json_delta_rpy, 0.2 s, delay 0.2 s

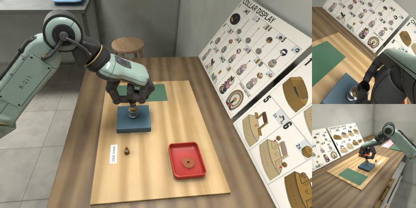R 772 120 87, 5 0 -100, 100 -8 5, 9, tips 23 36 129, 24 73 130, 8 54 76, -14 51 67. Camera 685 -341 480, 24 72 -65, 96 -30 3

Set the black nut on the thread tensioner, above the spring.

{"arm": {"position": {"x": 0.4, "y": 0.0, "z": -0.1}, "rotation": {"roll": 0.3, "pitch": -0.1, "yaw": 0.0}, "grip": 0.00}}
